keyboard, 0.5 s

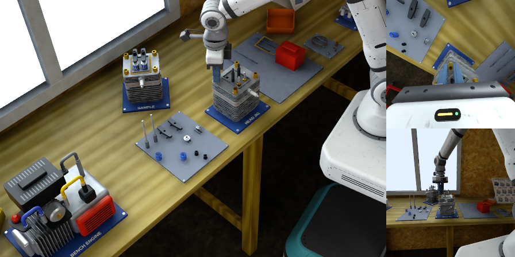R 5 1099 1208, 0 100 0, 9 0 100, 12. Base. Camera 1247, -4 74 67, 100 6 0

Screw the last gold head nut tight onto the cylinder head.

> e62 x5
